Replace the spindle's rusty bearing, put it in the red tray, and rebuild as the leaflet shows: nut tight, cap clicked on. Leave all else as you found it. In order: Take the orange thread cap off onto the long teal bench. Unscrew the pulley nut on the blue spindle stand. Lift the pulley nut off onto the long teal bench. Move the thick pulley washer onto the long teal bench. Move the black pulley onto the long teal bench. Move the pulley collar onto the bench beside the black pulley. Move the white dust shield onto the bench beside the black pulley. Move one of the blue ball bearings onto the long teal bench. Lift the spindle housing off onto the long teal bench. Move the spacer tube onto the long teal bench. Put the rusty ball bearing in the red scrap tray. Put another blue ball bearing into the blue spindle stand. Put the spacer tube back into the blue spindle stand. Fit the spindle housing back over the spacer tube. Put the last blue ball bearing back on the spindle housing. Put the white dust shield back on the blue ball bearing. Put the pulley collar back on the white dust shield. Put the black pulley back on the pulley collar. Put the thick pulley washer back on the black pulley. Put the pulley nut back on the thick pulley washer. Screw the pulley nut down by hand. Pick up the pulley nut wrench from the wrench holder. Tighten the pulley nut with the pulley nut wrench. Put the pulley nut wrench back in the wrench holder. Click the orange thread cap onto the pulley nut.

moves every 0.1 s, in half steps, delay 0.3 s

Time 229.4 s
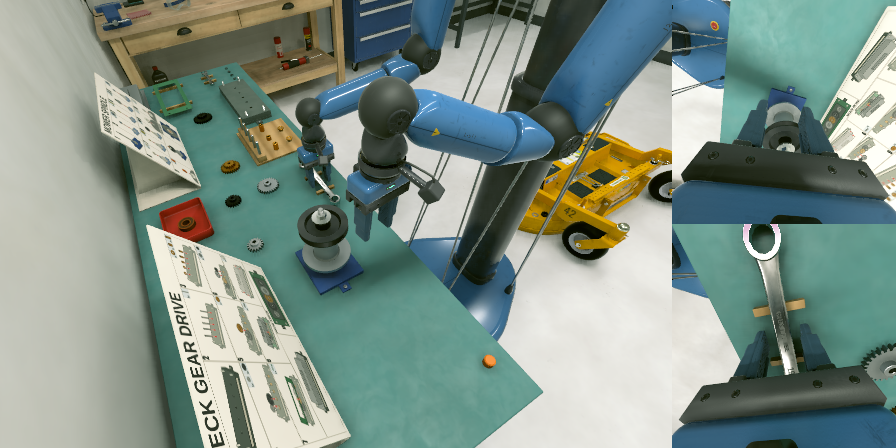C549 R478669442500600500412500453030e551589468 L516618342496600499433497426044e589585369

L582566437499410497500
L579570438498410499500
L577572439498410499500
L576572440498410499500
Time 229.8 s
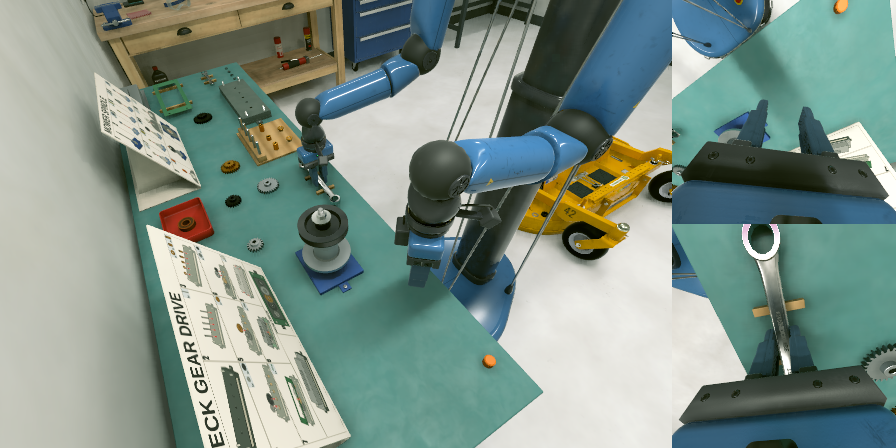C549 R478669443500600500412500453020e551589468 L534632328500600501496501400044e601588370

L576574440497412501500
L575574442499418502500
L566566449500440500500
L555556456498464499500
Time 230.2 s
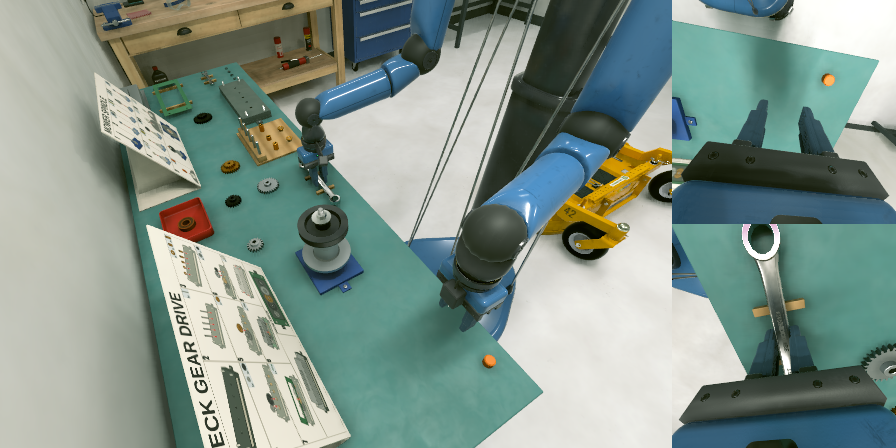C549 R478669443500600500412500453020e551589468 L551649314500600500561500421044e607589371

L535538470498484499500
L518518485
L506506494
hold
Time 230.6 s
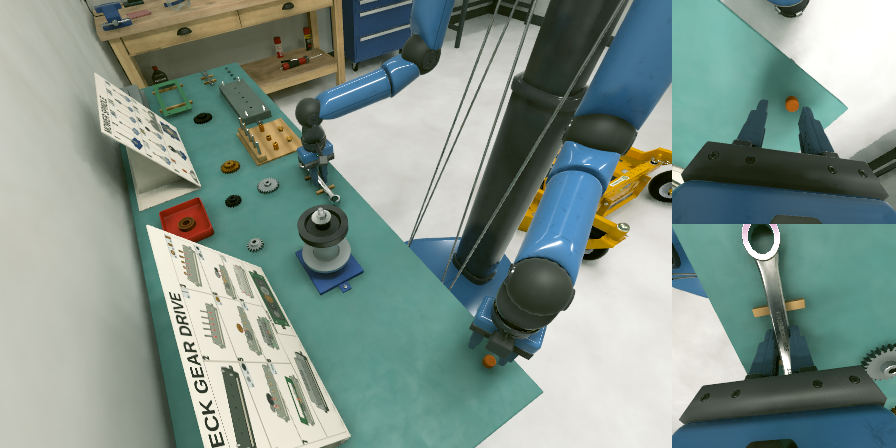C549 R478669443500600500412500453020e551589468 L563661305500600501583501445044e608589370

hold
R500492500
R500480500500498500500
R504450498500482500500
R511424493500462500500
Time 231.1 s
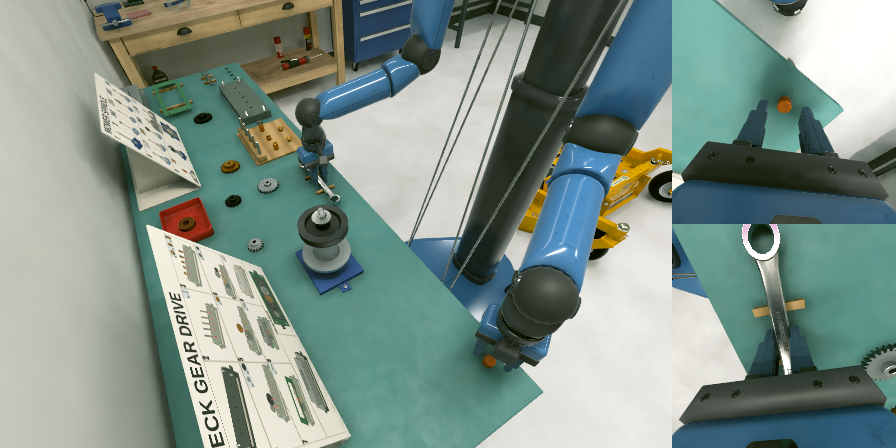C549 R478669443500600500412500453020e551589468 L564662304500600500583500444044e608589369

R523414481500438500500
R535416470500418500500
R544424459500408500500
R549430450500406500500
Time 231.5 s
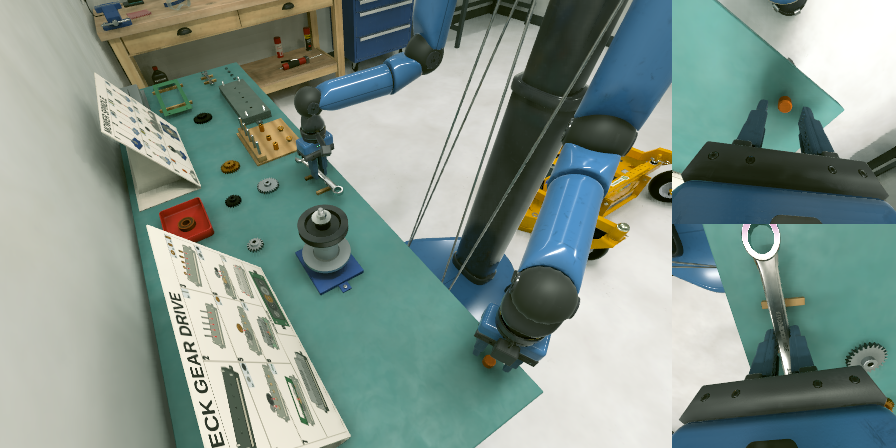C549 R479656441500600500424500435020e555589469 L564662304500600500583500444044e608589369

R551440442501406498500
R550446437501406498500
R548452428500406500500
R543460421500408500500
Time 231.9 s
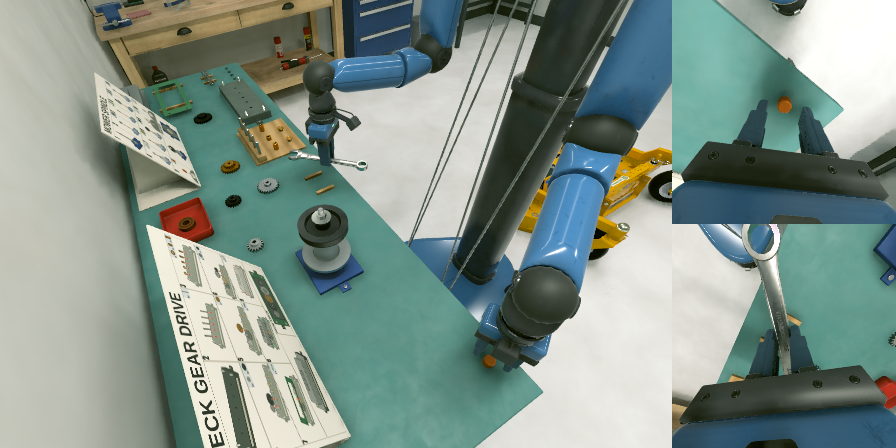C549 R489640432499600500483500401020e559589471 L564662304500600500583500444044e608589369

R534466416499408497500
R526472411499410497500
R511482408500430500500
R498490417500456500500
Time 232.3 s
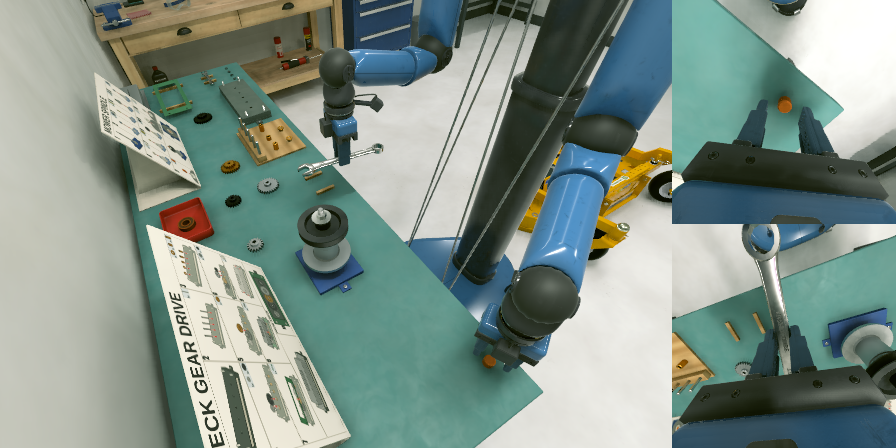C549 R499630415499600500552501414020e556589467 L564662304500600500583500444044e608589369

R493494442498478499500
R494496471
R499498490
hold
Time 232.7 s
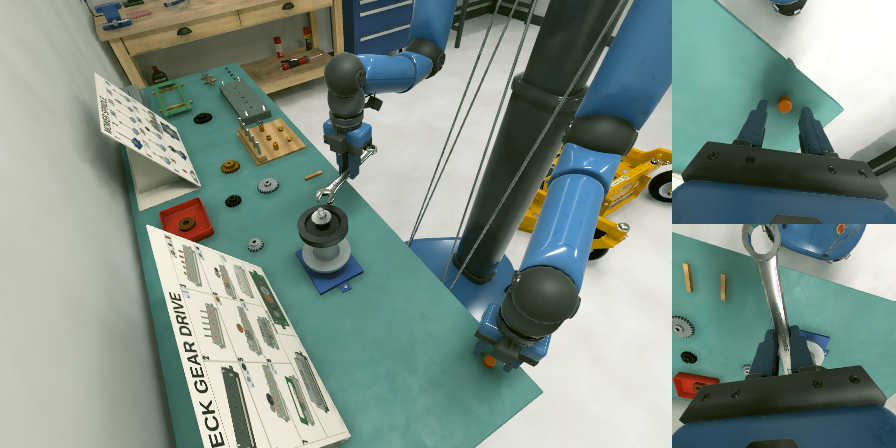C549 R501627397500600501584500446020e549587457 L564662304500600500583500444044e608589369

hold
hold
R498498499
R496498495
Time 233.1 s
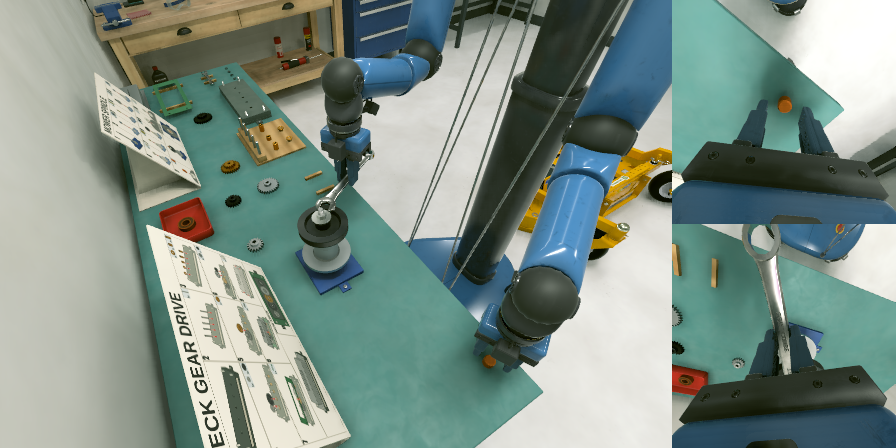C549 R500627395500600500585500447020e548587456 L564662304500600500583500444044e608589369

R496500491
R499500490
R499498490
R497498489
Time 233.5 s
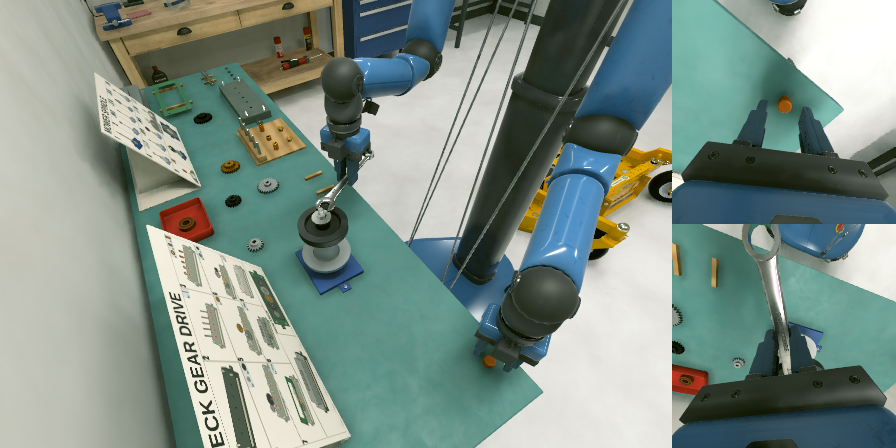C549 R500627394500600500585500447020e548587455 L564662304500600500583500444044e608589369

R497498489
R497498489
R497498489
R498498492
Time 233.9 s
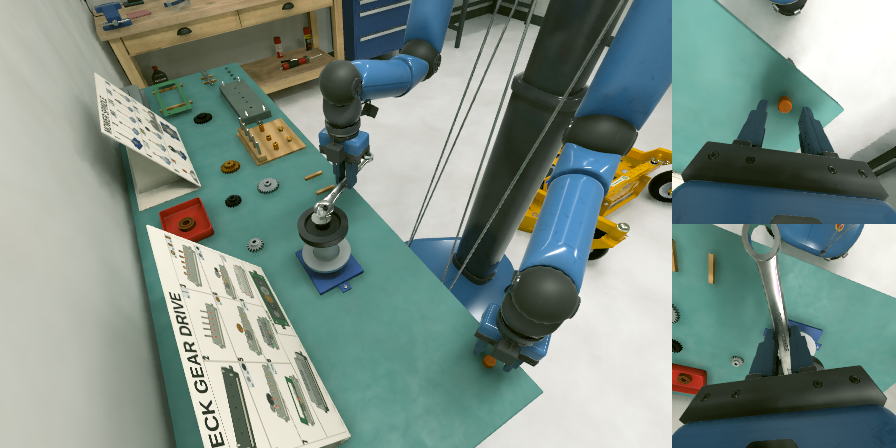C549 R499627392500600500585500447020e546586453 L564662304500600500583500444044e608589369

R498498492
hold
hold
hold
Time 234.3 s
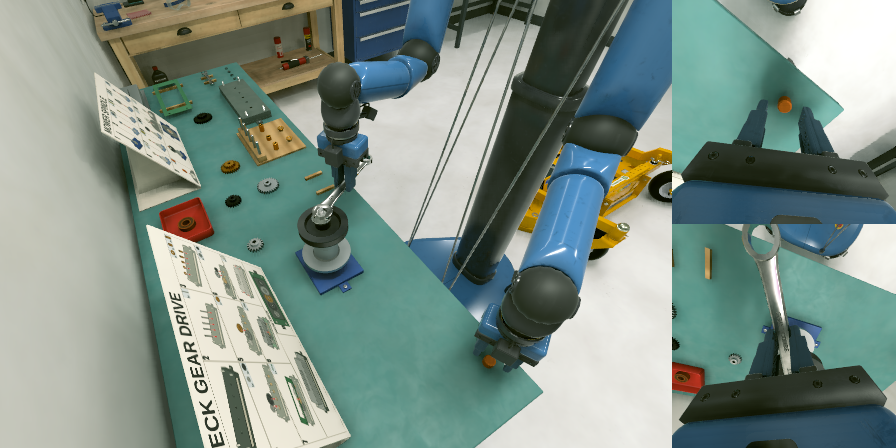C549 R498627389500600500585500447020e545586452 L564662304500600500583500444044e608589369

R508498495500510500500
R517498487500524500500
R525498478500538500500
R531498472499548502500
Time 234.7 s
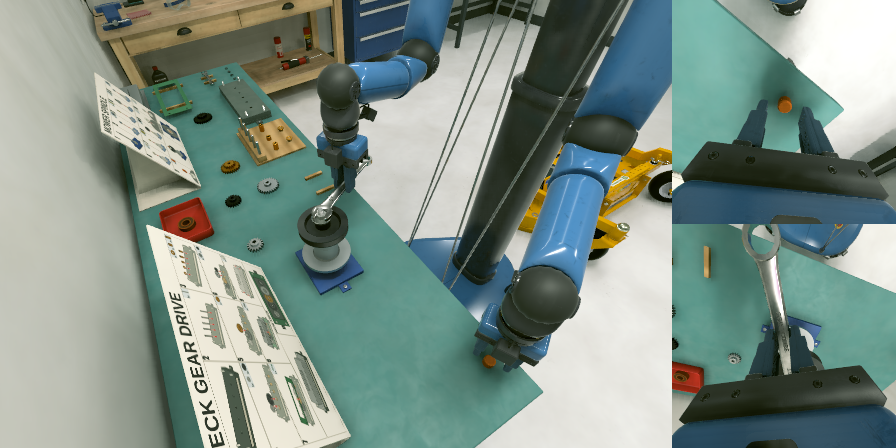C549 R499627389500600500583500444020e545586451 L564662304500600500583500444044e608589369

R531498465499552502500
R528500461498552499500
R524500461498550499500
R520500459498550499500
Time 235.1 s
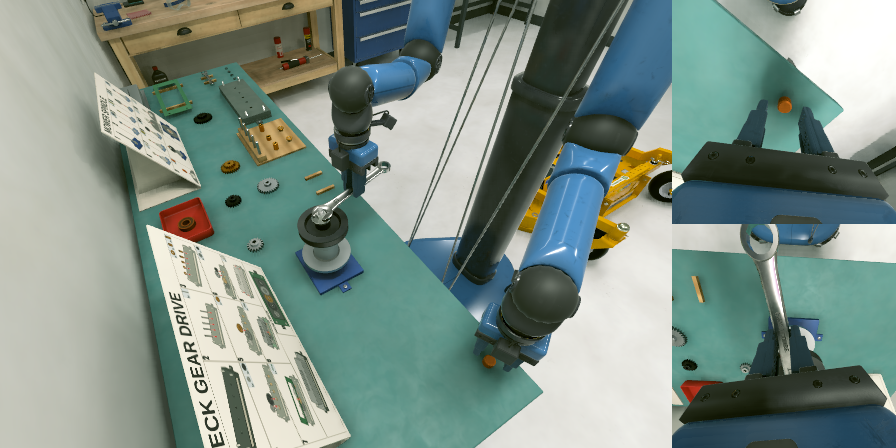C549 R505627383499600501560501420020e547585449 L564662304500600500583500444044e608589369

R516500458498548499500
R509500461498542499500
R505498468497536501500
R502498473497528501500
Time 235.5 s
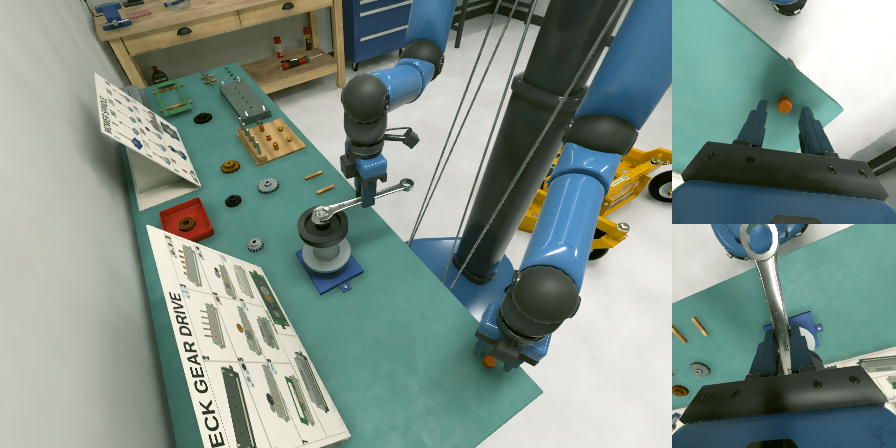C549 R510627375500600501526501403020e546584444 L564662304500600500583500444044e608589369

R500500484499516502500
hold
hold
R499498497498500499500
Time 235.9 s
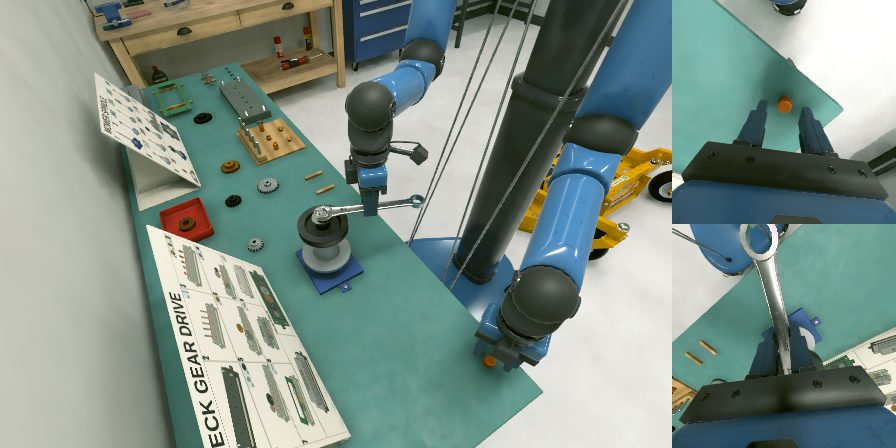C549 R511627369500600500506500400020e545582440 L564662304500600500583500444044e608589369

hold
hold
hold
R499500495500506500500
R499500490500510500500
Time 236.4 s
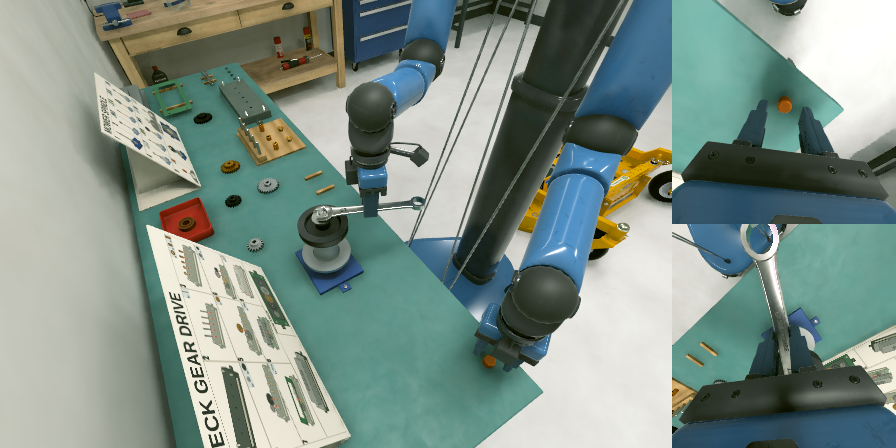C549 R511627369500600500505500400020e545582440 L564662304500600500583500444044e608589369

R498500487500512500500
R498498487500514500500
R498498485500514500500
R498500485499514502500
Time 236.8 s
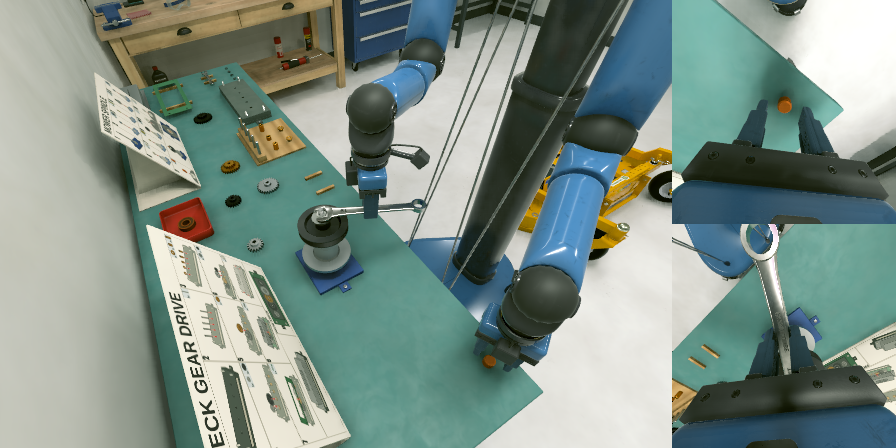C549 R511627368500600500499500400020e545582439 L564662304500600500583500444044e608589369

R497500486497514501500
R497498486498514499500
R497498486498514499500
R497498486499512502500
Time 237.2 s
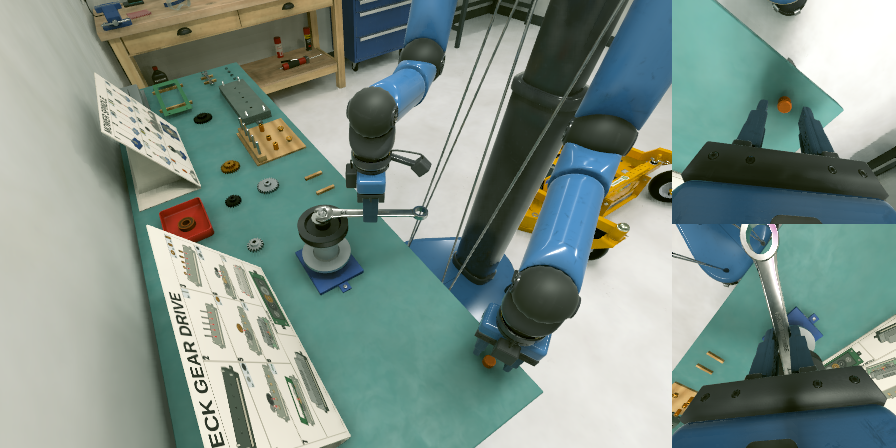C549 R511627365500600500489500401020e544581437 L564662304500600500583500444044e608589369

R497498486499512502500
R495498485499514502500
R495498485499514502500
R494498487499514502500
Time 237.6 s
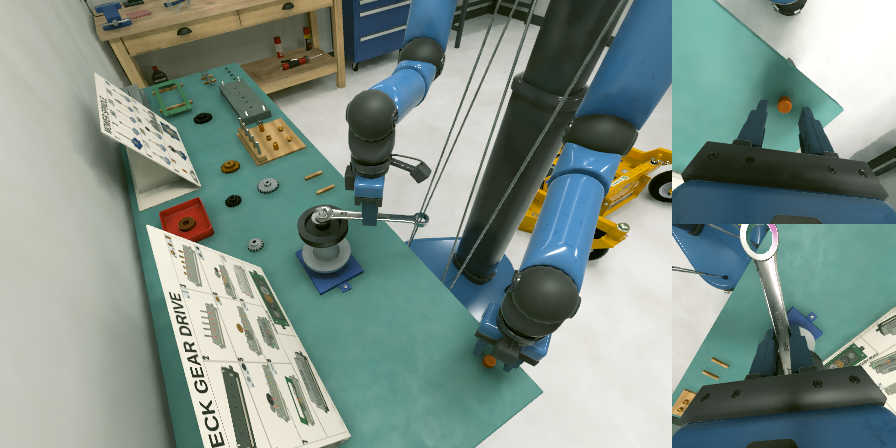C549 R511627363500600500480500402020e544580435 L564662304500600500583500444044e608589369

R494498487497514501500
R494498487497514501500
R494498487499514502500
R493498484499516502500
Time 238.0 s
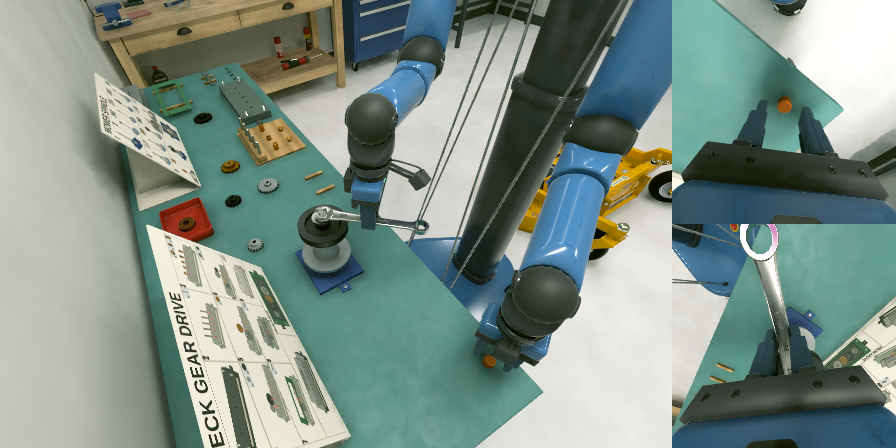C549 R510627360500600500470500404020e543579433 L564662304500600500583500444044e608589369

R491498480497516501500
R490498478497516501500
R499500495500498500500
hold
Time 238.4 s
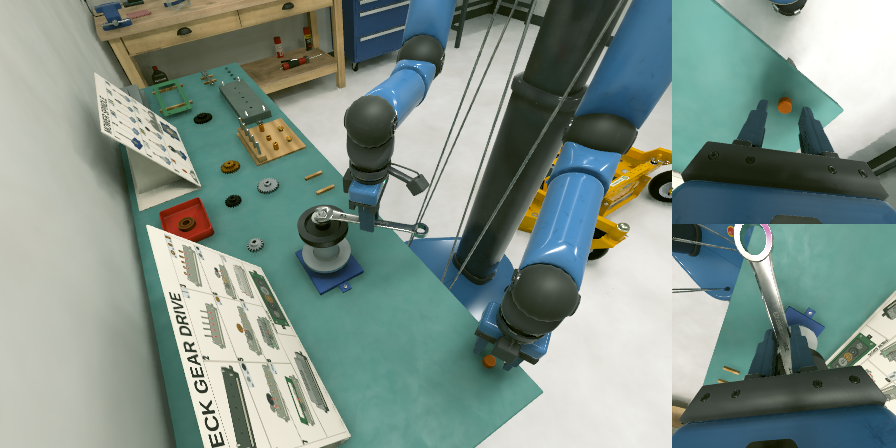C549 R510627360500600502463502407022e542577431 L564662305500600500583500444044e608589369

hold
hold
hold
hold
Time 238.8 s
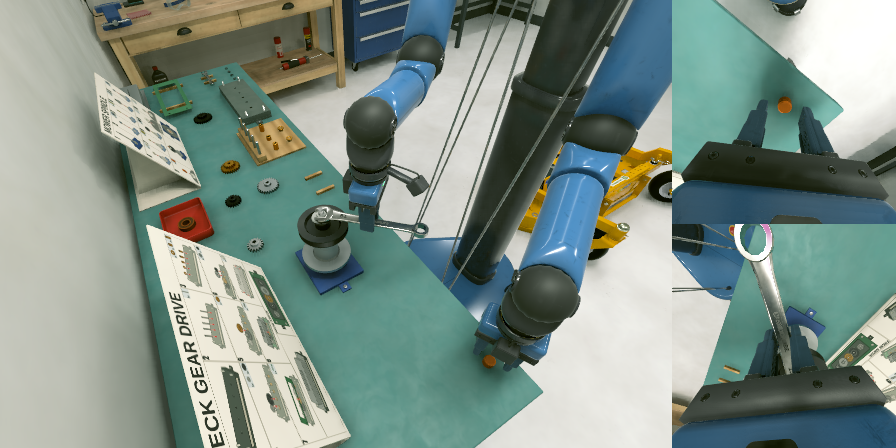C549 R510627360501600503465503406021e542578431 L564662304500600500583500444044e608589369

R497500493496498502500 L499508497
R498500496493490503500 L501516498
R497500501495490501500 L501526498
R499500502497492501500 L501532498
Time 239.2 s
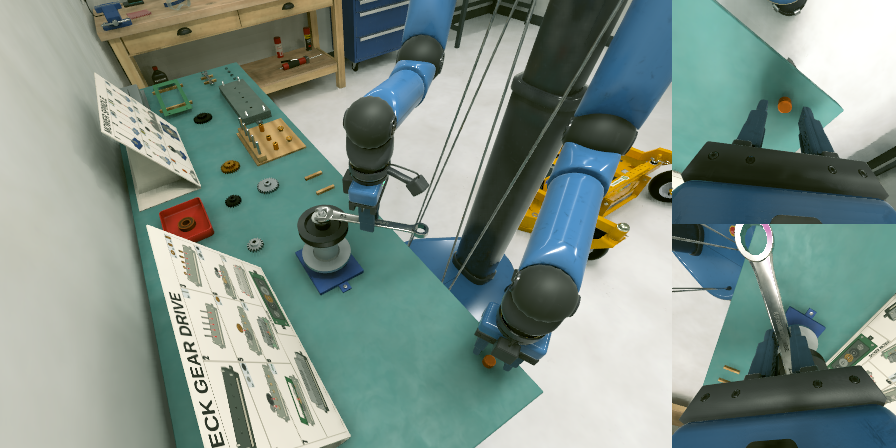C549 R510627360500600502467502406020e542578431 L564663305500600500583500444044e608589369

R503500502 L498526499
R511498502 L498516499500500500460
R523498500 L500506500500500500460
R537500501 L502500501500500500460
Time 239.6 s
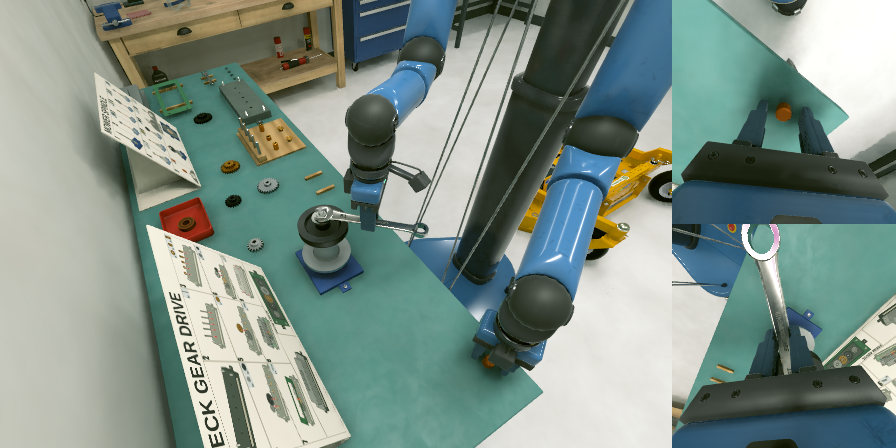C549 R510627360499600500471500404020e543579433 L564669304500600500583500444044e607589368

R552500503
R560500508500500500500 L502500501500500500463
R555502529500506500500
R539508552500512500500
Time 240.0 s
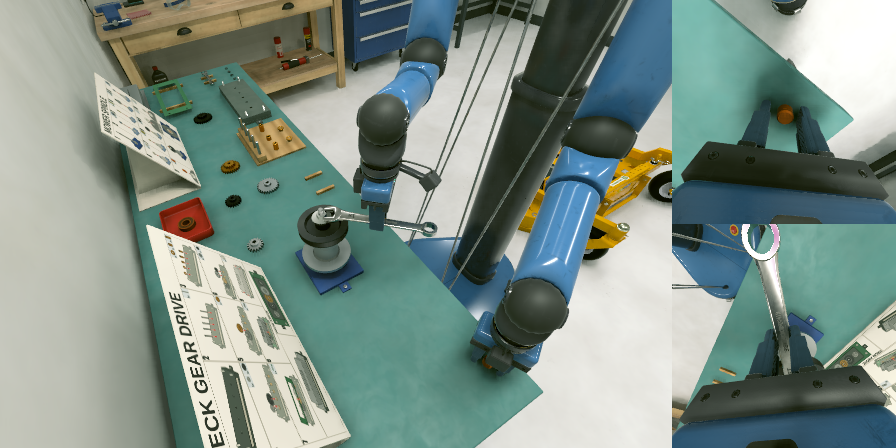C549 R518627361499600500472500404020e546580435 L564670304500600500583500444023e607588368

R510514576500518500500
R483518595500522500500
R461522603501524498500
R449522604501526498500
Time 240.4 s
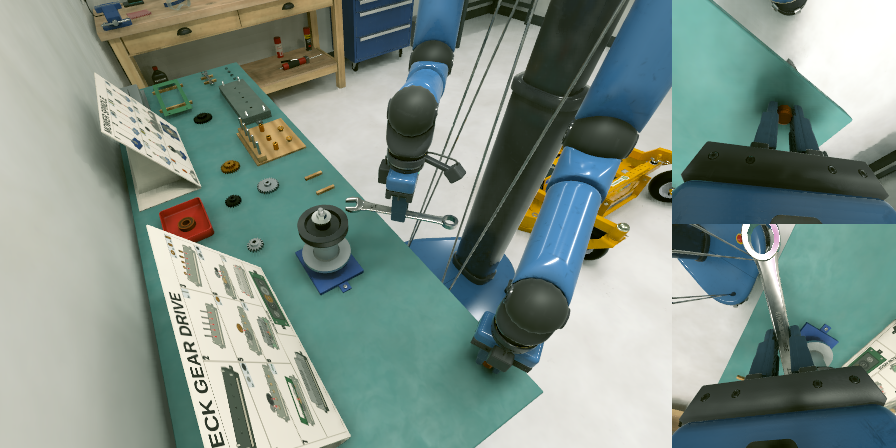C549 R526629371499600499464499407020e552585446 L564669304500600500583500444020e607588368

R441524602500528500500
R437526597501528503500
R432528594502528501500
R430528593502528501500
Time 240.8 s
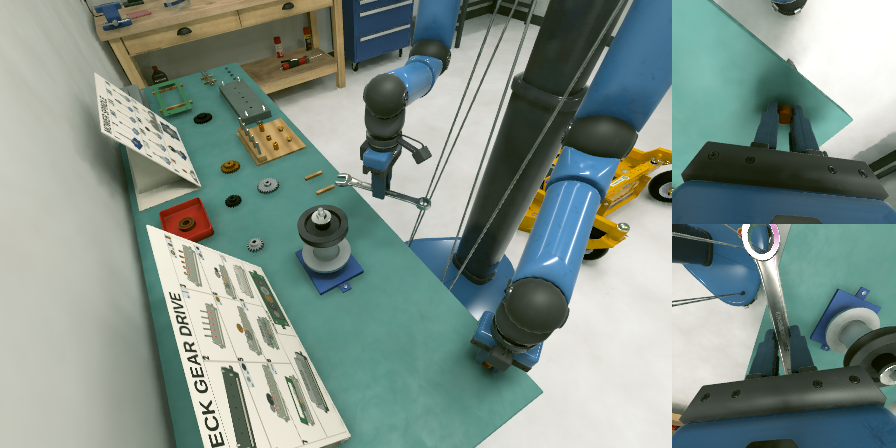C549 R516634394500600499446499416020e555589463 L564669304500600500583500444020e607588368

R428530592502528501500
R427534589502526501500
R427540587502526501500
R425544586501528503500
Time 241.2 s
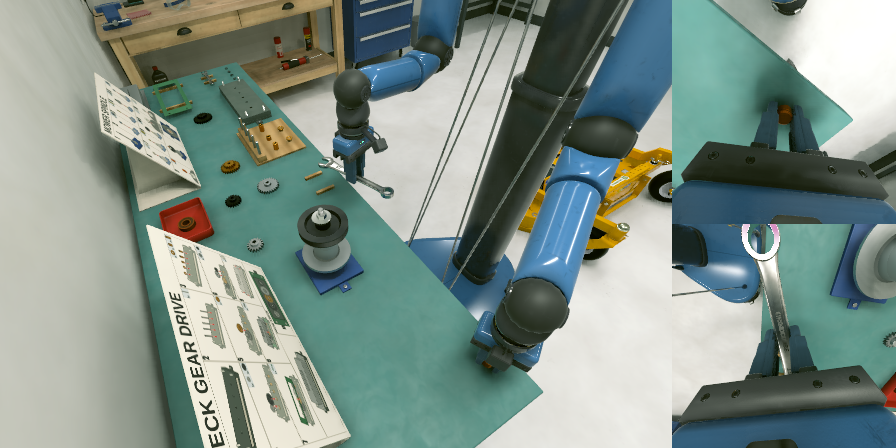C549 R501641415500600499429499430020e559589470 L564669304500600500583500444020e607588368

R428550580501526503500
R435558573502524501500
R451566554502516501500
R467566531
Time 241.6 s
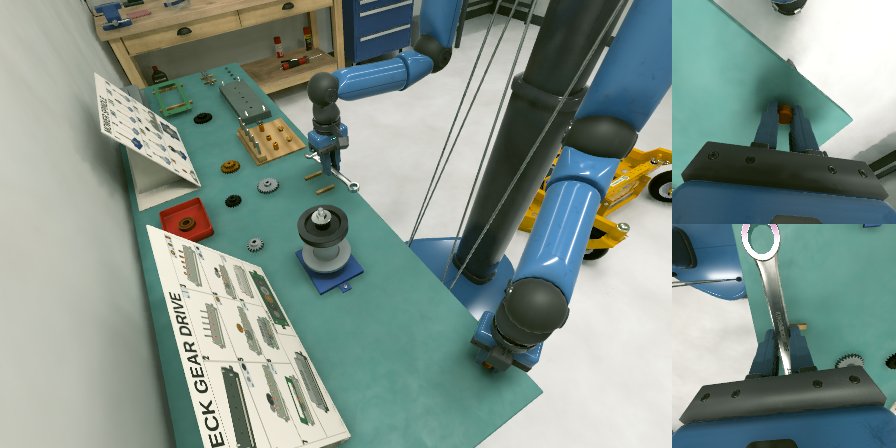C549 R485651434500600499416499446020e557589470 L564669304500600500583500444020e607588368

R485548514502502501500
R493524503
R498508499
hold
